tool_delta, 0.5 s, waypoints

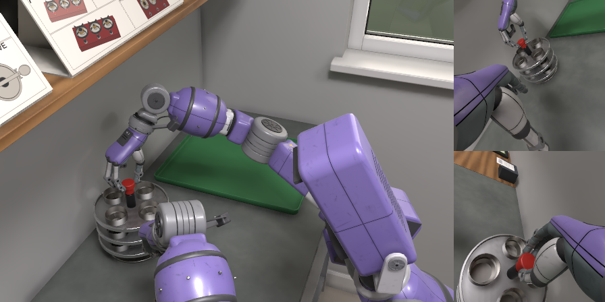R -247 747 953, 0 100 -1, -79 0 -61, 26, tips 15 27 124, 23 68 125, 6 69 125, -10 40 64. L -121 725 671, 0 100 0, 54 0 -84, 65, tips 15 8 124, 15 -100 126, 6 -44 74, -10 -40 66. Base. Camera 952, 0 57 82, 100 0 0

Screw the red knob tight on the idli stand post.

R500500500500500540485t500507498i500494499m500497499r500501495 L500500500500500500501t500500500i500498500m500500500r500500500
